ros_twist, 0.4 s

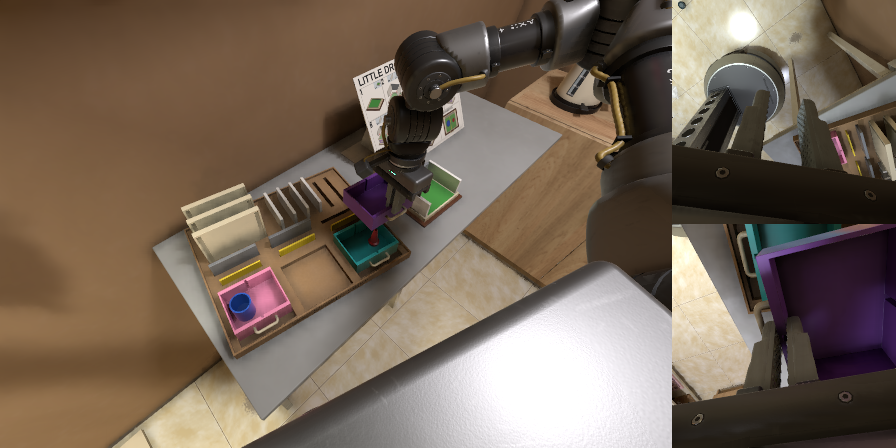R 452 -323 157, -1 1 -100, 98 19 -1, 7. L 400 385 347, 0 0 -100, 87 -50 0, 26. Base. Camera 118 -32 647, 55 -26 -79, -42 -91 0

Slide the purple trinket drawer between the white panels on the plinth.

right_twist: {linear: {x: 0.060, y: -0.221, z: 0.010}, angular: {x: 0.01, y: 0.00, z: 0.07}}
right_gripper: {position: 0.000}
left_twist: {linear: {x: 0.000, y: 0.000, z: 0.000}, angular: {x: 0.00, y: 0.00, z: 0.00}}
left_gripper: {position: 0.026}
cmd_vel: {linear: {x: 0.000, y: 0.000}, angular: {z: 0.000}}
